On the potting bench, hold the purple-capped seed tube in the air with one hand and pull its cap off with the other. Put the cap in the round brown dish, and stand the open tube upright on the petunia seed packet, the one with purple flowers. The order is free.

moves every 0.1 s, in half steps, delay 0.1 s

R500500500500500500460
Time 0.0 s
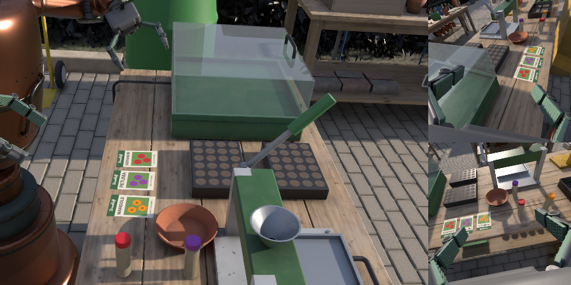C534 R422632435580559501508491401138e304640400 L459642565551549429415541467138e390649681

R508504494500500500460
R520512485501500502460
R542522471501498502460
R562532456501498502460
R583540445503498503460
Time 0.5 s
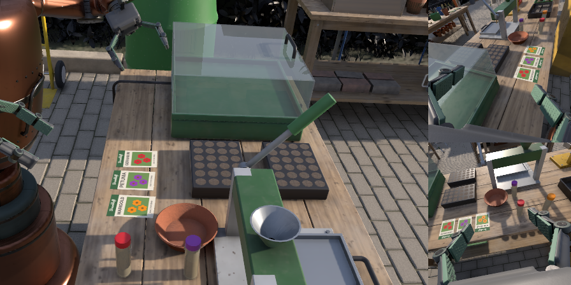C534 R425634433580560502509491401113e305640399 L459642565551549429415541467138e390649681

R599546436503498503460
R611546434503498503460
R619546432502498504468e578472463
R622542435502498504500e584462462
R627540440502498506500e590458462
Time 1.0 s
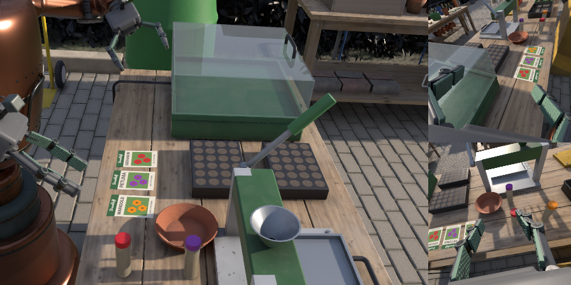C534 R445643421578562505511494401068e316638394 L459642565551549429415541467138e390649681

R631536445504496505500
R632536448504496505500
R629536456504496505500
R622536466504498505500
R604534478504498505500
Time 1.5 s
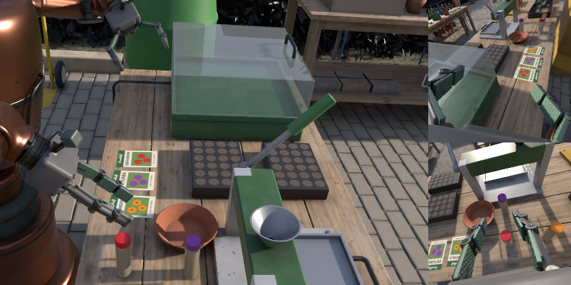C534 R473652410575566510515498401059e340628386 L459642565551549429415541467138e390649681

R581532487503498503500
R552524495
R527514497
R511504500500500500500
hold
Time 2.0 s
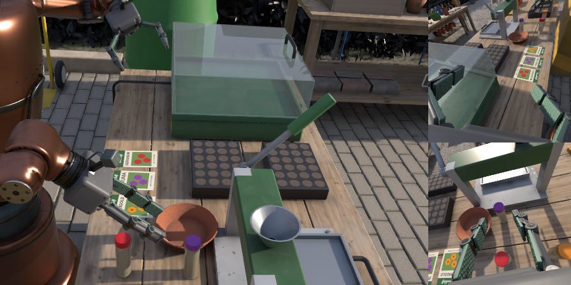C534 R484656408574567512516500401059e350624386 L459642565551549429415541467138e390649681

hold
hold
R512508503500498500500
R526518506
R545532509500494500500
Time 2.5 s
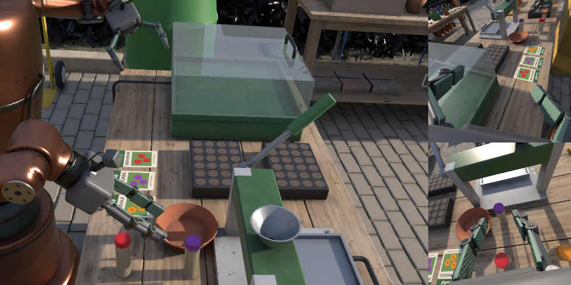C534 R485657409573567512516500401059e352623386 L459642565551549429415541467138e390649681

R559542510500494500500
R564552512500494500500
R566554511
R557550511
R548542510
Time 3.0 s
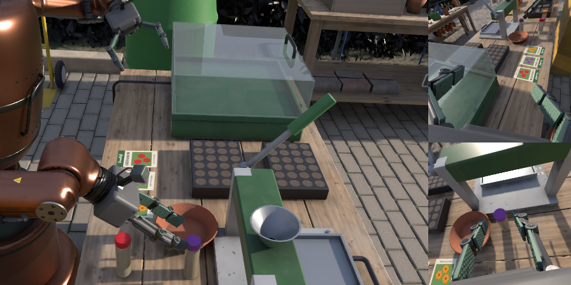C534 R496666411573567514519500402059e361622386 L459642565551549429415541467138e390649681

R535532507
R526524506500500500500
hold
R508506503
hold
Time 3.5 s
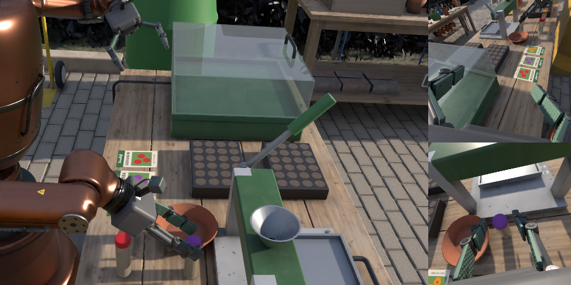C534 R502671412573567515520500402059e369625387 L459642565551549429415541467138e390649681

R500500500500500500460
R500500500500500500460
R500500500500500500460
R500500500500500500460
R500500500500500500460
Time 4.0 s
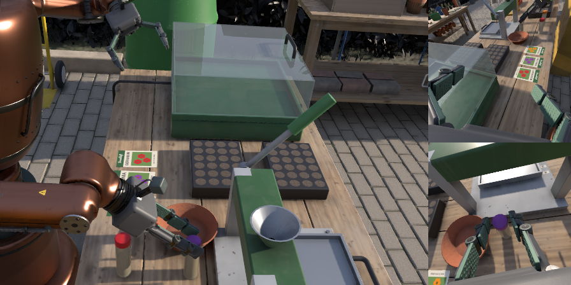C534 R503672412572567515520500402040e369625387 L459642565551549429415541467138e390649681

R500500500500500500464
hold
hold
hold
hold
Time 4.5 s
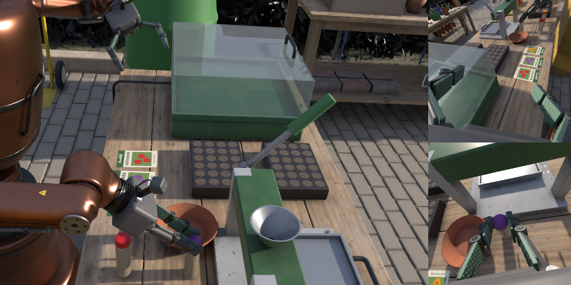C534 R503672412572567515520500402031e369625387 L459642565551549429415541467138e390649681

R499488503500496500500 L503498486501502502460
R499472507500490500500 L506494467500506506460
R494448518500482500500 L512492441502508510460
R490428528500476500500 L515488418502512514460
R482406549500472500500 L520486394503514516460
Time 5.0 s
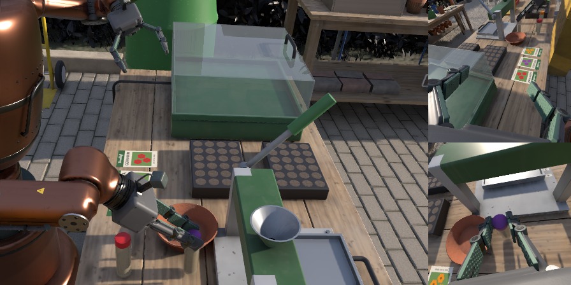C534 R502666414571568520527500404031e369625387 L461642558546551427412537470115e399648676

R474392567499470498500 L521484376503516518460
R464390585500470500500 L524484362504518520460
R455394595500470500500 L524484357504516520461
R449404604500472500500 L525484355502516521500
R444414608502472499500 L524484355501516519500
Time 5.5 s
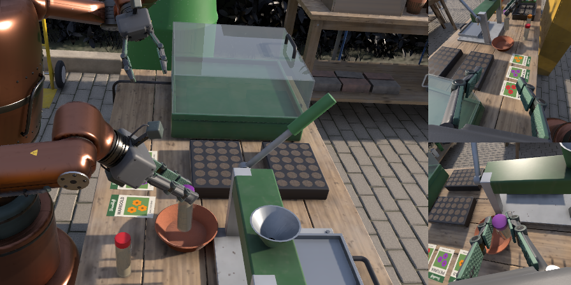C534 R496647427567567531543500410031e369619387 L465639535532557425406526480074e418645659

R440424614502474499500 L523486354501516519500
R434436617503474501500 L523488354501516519500
R430450621500474500500 L523492354501516519500
R423464621500476500500 L521496361502516521500
R422476618500476500500 L519504375502516521500
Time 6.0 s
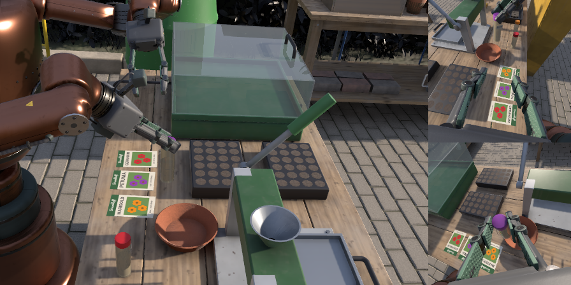C534 R483633452560567543559499419031e368614387 L470637503513562423401512493058e437638626

R426488607503478501500 L514508394501516519500
R438496589503480501500 L509510423500514515500
R452500570503484501500 L506512448501510513500
R469500544 L502508473
L501504487500504504500
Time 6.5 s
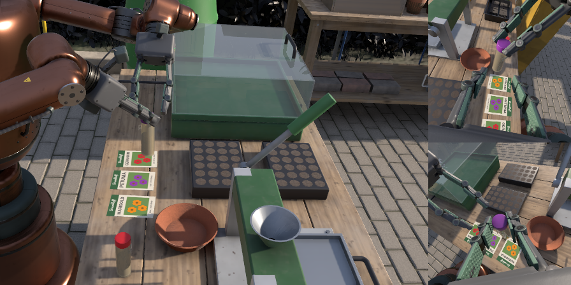C534 R471632469554567550568500427031e368614387 L472639488498564424400500502058e440635608

R495498509500498500500
R499500503 L500500500
hold
hold
hold
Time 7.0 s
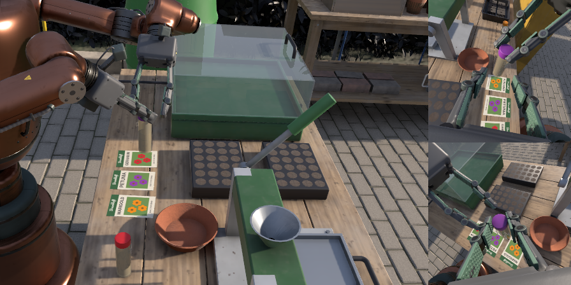C534 R470632470554567551569500428031e368614387 L472639487497564423400500504058e440636607

hold
L501498502
hold
R498498501
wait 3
L499510487
L497522473
L497540451
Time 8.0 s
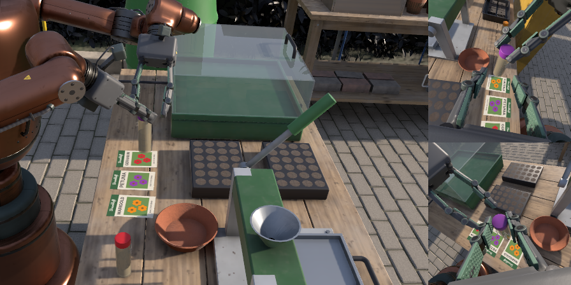C534 R470632470554567551569500427031e368614387 L472640486497564423400500503058e440636607

L496550439
L495552437e492526449
L496546445
L497536456
L498528468499498498460
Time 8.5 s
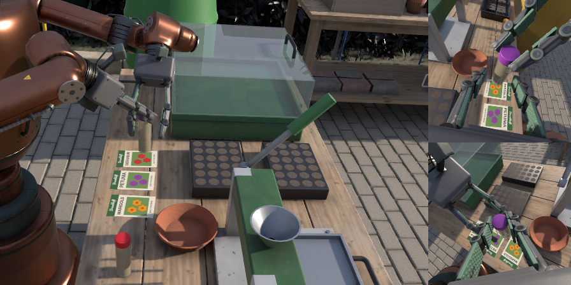C534 R470632470554567551569500427031e368614387 L472649475497564423400499504058e439640598

L500518478499498498460
L500510489499498498460
L500502496500500500460
L500500500500500500460
L498498501500500500462
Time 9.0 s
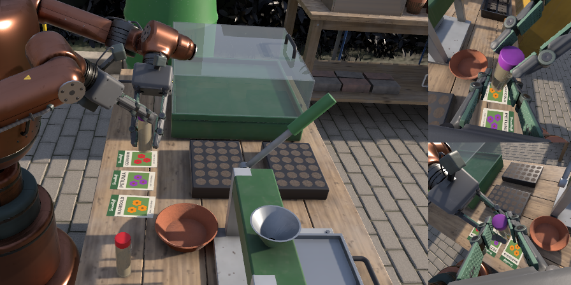C534 R470632470554567551569500427031e368614387 L472651472498564423400500503031e438641596

hold
hold
hold
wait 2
R498492501
R498484501
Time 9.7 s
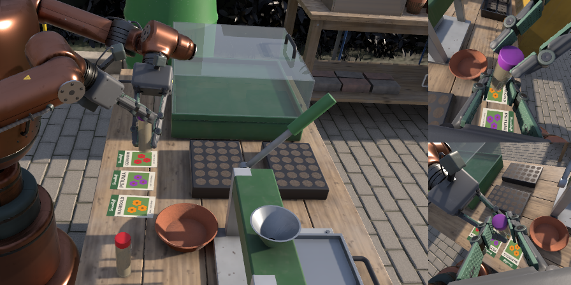C534 R470632470554567551569500427031e368614387 L472651472498564423400500503030e438641596

R498474501
R499466503 L501502502
R501456502
R501448502
R500442500
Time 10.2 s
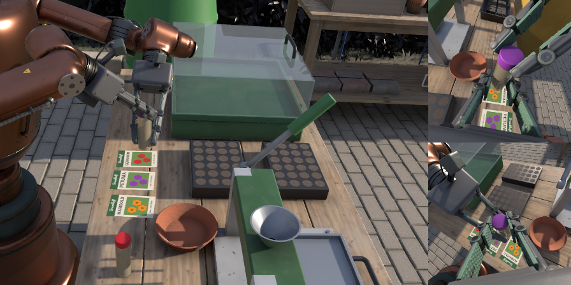C534 R470629470553568550569500428032e369610388 L472649472498563422400500503030e439640596

R500442500
R500448500
hold
hold
hold
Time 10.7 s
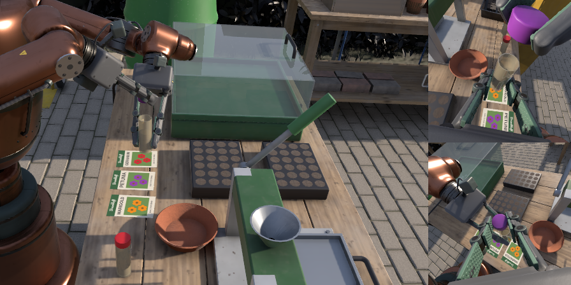C534 R471620470554567551569500427031e370607388 L472652472498564423400500503030e438641596

hold
hold
R498502501
hold
R496502502
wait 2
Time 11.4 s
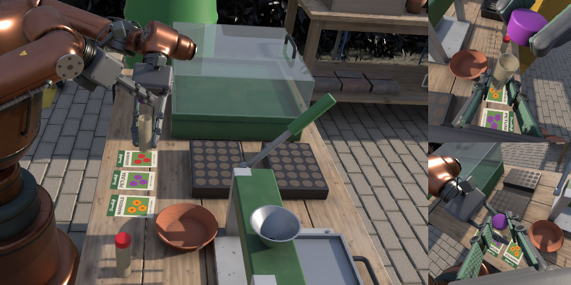C534 R470621470554567551569500427031e370608388 L472651472498564423400500503030e438641596

hold
hold
R503516492500502500500 L497504503500498500500
R509534481500506500500 L494508507500496500500
R517562464500510500500 L490518513500490500500
R525584452500516500500 L489526520500486500500
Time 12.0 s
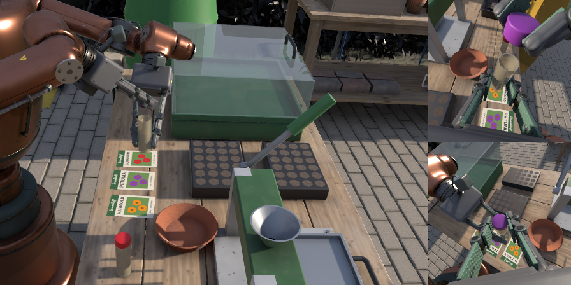C534 R471624468554567550568500426031e369609388 L471652472499564423400500502030e438641596

R533604445500522500500e476546495 L485534526500480500500
R542616439500526500500 L480542530500478500500
R548624439498530501500 L480546535500474500500
R552628439497534499500 L476552536501472502500
R558628441497538499500 L479556537501470502500
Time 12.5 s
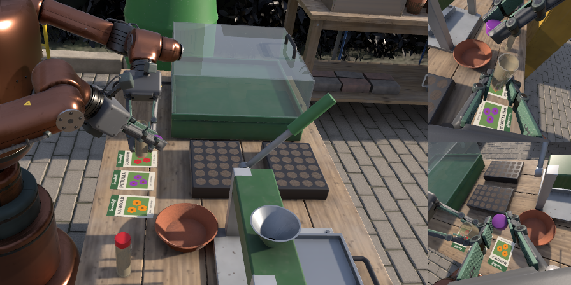C534 R480647456562567540554501416031e365619386 L468661478512564424401501485030e437647607

R561628444499540498500 L478562540501468502500
R562626448500542500500e532498504 L478568540500466500500e488520533
R563626449500544500500e544522507 L478574540500466500500e476546541
R559624455500544500500 L478582535500466500500
R553622460499542498500 L481588532501470502500
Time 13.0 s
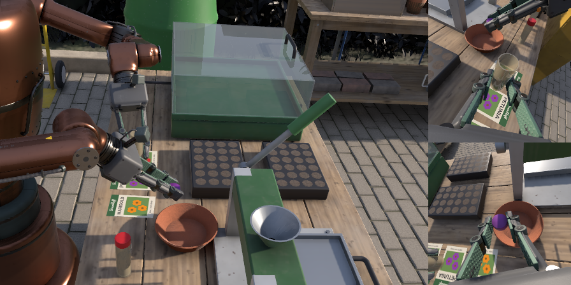C534 R492673446571567522529500404031e370622387 L464674486528564429407500463030e433655616

R540608472499532498500 L487584525501478502500
R526590480498522501500 L492576517500486500500
R513568490 L496562510
R507550495 L496548506
R502530499500502500500 L497530503
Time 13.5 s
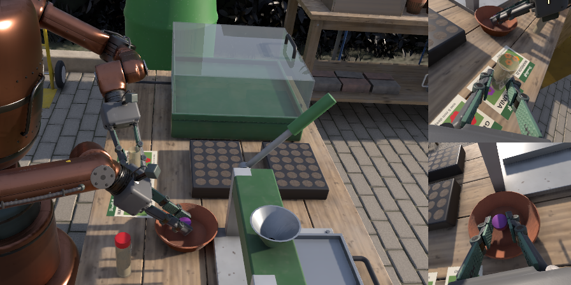C534 R497690442573568511514500401031e375635389 L462689489535564432411500454030e428664619

L498514501
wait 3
L500500500
hold
hold
L500500500
hold
hold
R498506501500500500517 L500500500500500500528
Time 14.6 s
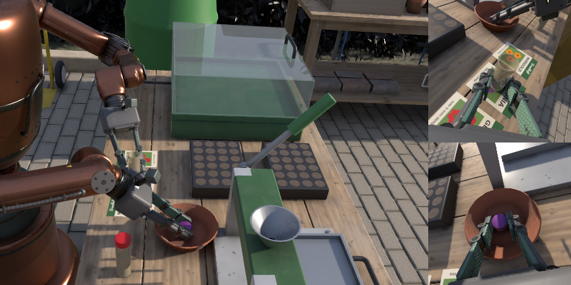C534 R497691442574567510514500401031e375637390 L462691489535564432411500454030e427665619

hold
hold
hold
hold
hold
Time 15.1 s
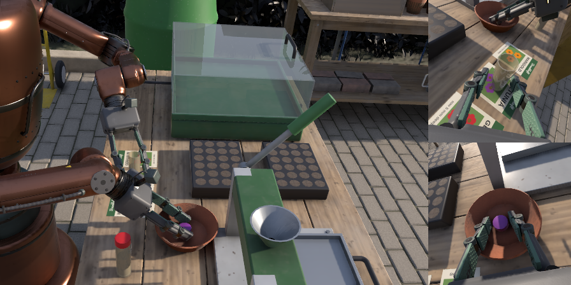C534 R497692442574566511514500401047e375637390 L462691489535564432411500454058e427665619

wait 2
R493498499 L497492503
R484486498 L495480513
R470468495 L487460525
R458444494 L481438536
R447424492 L475416548
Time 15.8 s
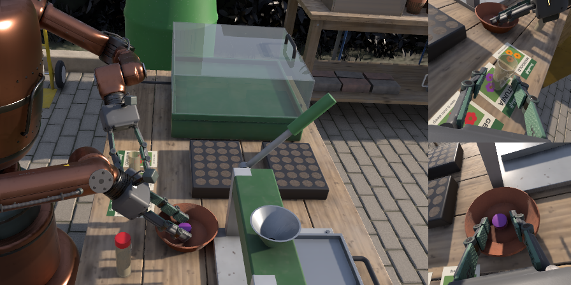C534 R495689441574567510514500401048e372632388 L461687491535564432411500454058e428663621

R442410492 L472398553
R441404494 L472390553
R446406497 L475392548
R454418500 L478404540
R464434498 L483424531
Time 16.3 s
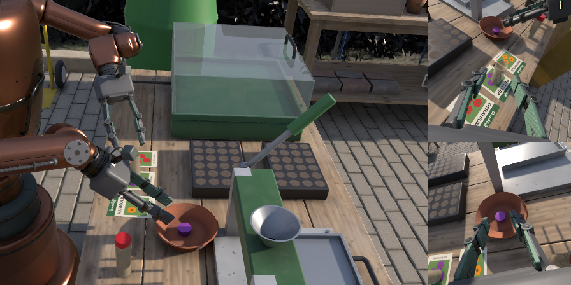C534 R484672439574567510514500401048e362613386 L456668501536564432411500454058e430653628

R475452498 L487446521
R486472497
L496486506
hold
hold
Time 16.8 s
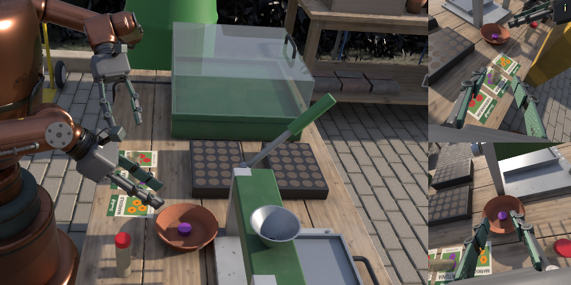C534 R480665439574567511514500401048e358614386 L454660504535564432411500454058e432650630

hold
hold
hold
R500498500
R501496502
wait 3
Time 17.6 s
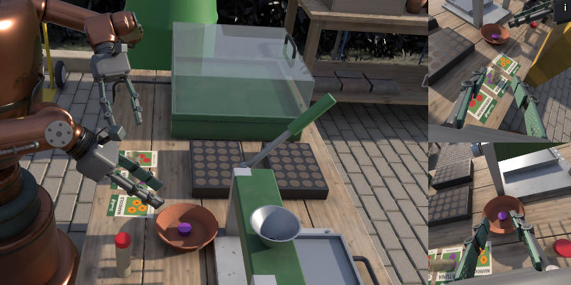C534 R480664439574567510514500401048e358614386 L454659504535564432411500454058e432650630

hold
hold
hold
hold
hold
